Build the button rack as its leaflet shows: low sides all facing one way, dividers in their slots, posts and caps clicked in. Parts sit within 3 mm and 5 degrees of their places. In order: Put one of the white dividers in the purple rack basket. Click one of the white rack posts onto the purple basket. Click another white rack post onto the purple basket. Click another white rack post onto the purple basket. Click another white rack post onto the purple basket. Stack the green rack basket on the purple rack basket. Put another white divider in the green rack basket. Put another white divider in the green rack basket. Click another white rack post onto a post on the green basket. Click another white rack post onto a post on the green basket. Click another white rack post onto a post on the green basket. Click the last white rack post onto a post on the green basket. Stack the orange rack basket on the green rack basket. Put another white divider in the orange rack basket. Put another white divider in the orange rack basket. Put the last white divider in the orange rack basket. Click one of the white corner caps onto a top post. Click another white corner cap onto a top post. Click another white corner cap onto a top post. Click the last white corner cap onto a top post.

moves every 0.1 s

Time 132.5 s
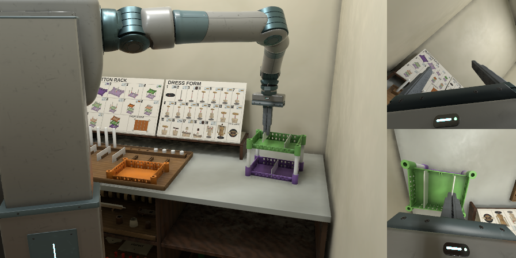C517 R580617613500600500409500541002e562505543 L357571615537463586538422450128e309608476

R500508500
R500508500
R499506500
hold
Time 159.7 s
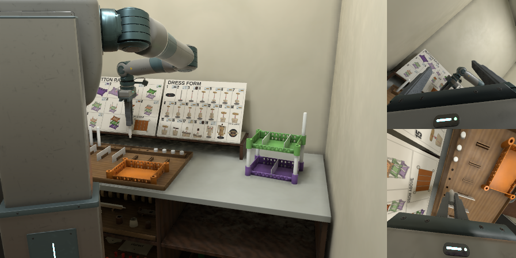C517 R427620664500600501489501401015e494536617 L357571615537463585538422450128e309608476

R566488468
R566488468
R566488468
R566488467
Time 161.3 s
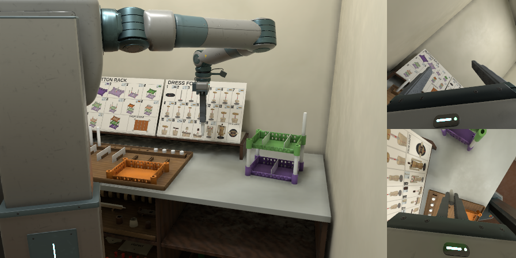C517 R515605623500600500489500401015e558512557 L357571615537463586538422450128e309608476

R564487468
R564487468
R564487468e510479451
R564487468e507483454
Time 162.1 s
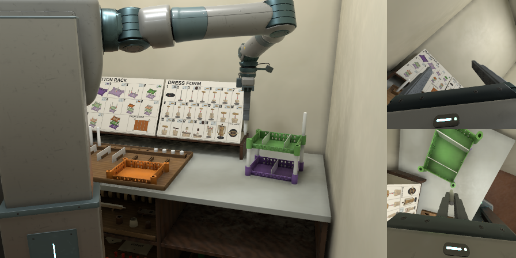C517 R559597603500600500489500401015e564498526 L357571615537463586538422450128e309608477

R565490468e499490470
R565490468e499494474
R565491468e499497478
R564491468e499497482
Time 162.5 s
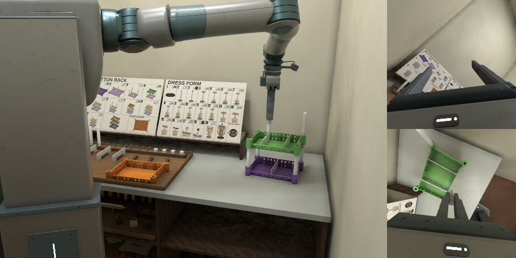C517 R581594593499600500489500401015e564495517 L357571615537463586538422450128e308609477

R561495469e499499487
R555499472e500502494
R546504477e500505498
R537507481
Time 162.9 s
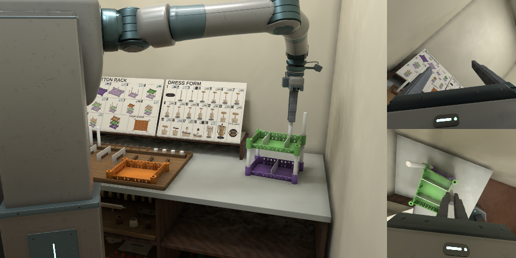C517 R599595585499600500489500401015e564496514 L357571615537463586538422450128e309608477

R526508486
R516506491
R508503495
hold
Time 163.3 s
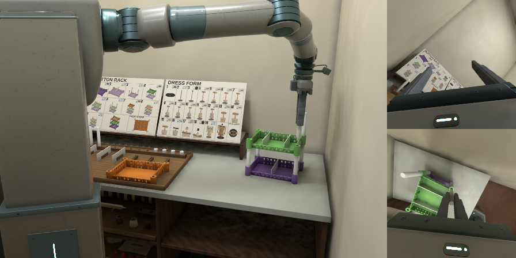C517 R605597582500600500489500401015e564497515 L357571615537463586538422450128e309608477

hold
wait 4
R498499499
hold
hold
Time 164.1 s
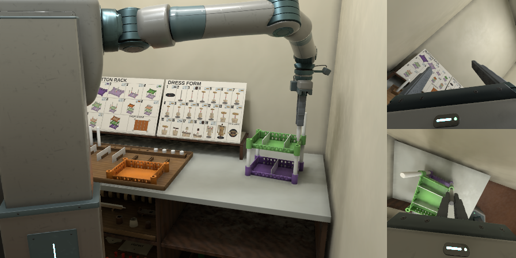C517 R605597582500600500489500401015e564497515 L357571615537463586538422450128e309608477

hold
R499504498
R499509498
R499513499
R499512500501500500500
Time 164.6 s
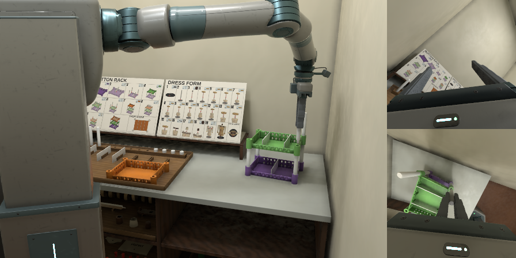C517 R605600582500600500489500401015e564498516 L357571615537463586538422450128e309608477

R499513499
R499513499
R499514499
R499513499
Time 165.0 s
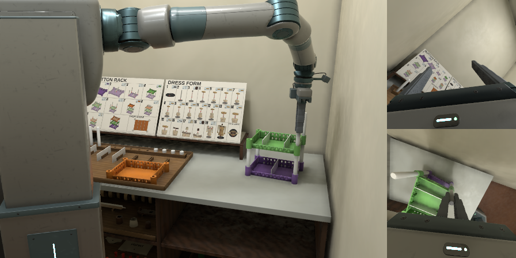C517 R605604582500600500489500401015e565499517 L357571615537463586538422450128e309608477

R499511499
R499510499
hold
R500509499
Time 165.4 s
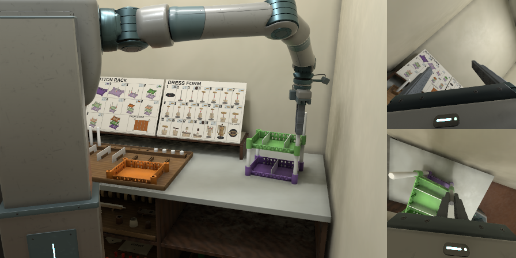C517 R605606582500600501489501401015e565499518 L357571615537463585538422450128e309608477

R500503499
R499496499
R499494499
R499493499
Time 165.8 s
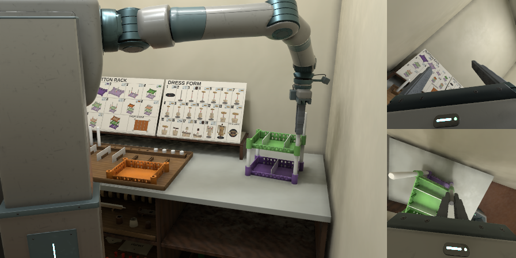C517 R605605582500600500489500401015e565499518 L357571615537463586538422450128e309609477

hold
R498494499
hold
hold
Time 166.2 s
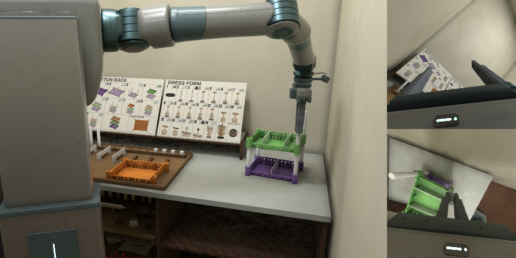C517 R605604582500600500489500401015e564498517 L357571615537463586538422450128e309608477

hold
hold
hold
R499501499
R499503499501500500515
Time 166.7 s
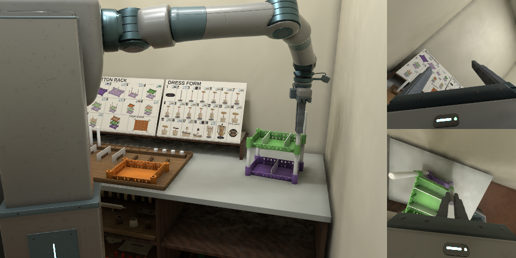C517 R605604582500600500489500401015e564498517 L357571615537463586538422450128e309608477

R499504499
hold
hold
hold
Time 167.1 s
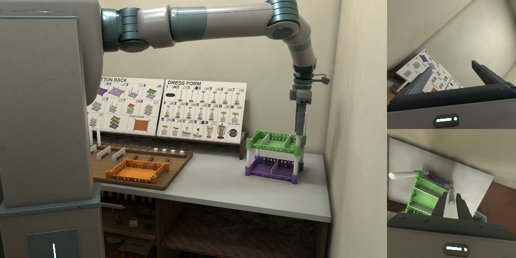C517 R605606582500600500489500401030e565499518 L357571615537463586538422450128e309608477

hold
R499490499
R499481499e500498494
R499468499e499496488
R496460500
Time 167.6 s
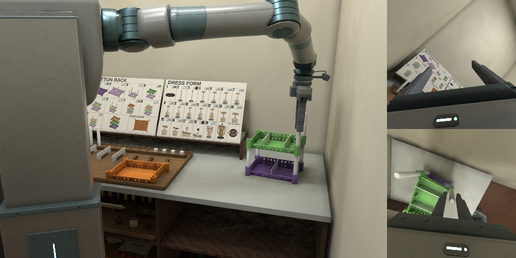C517 R605601582500600500489500401030e564498516 L357571615537463586538422450128e309608477

R485460505500497500500
R469466512500494500500
R454481520500491499500
R444495525499490499500
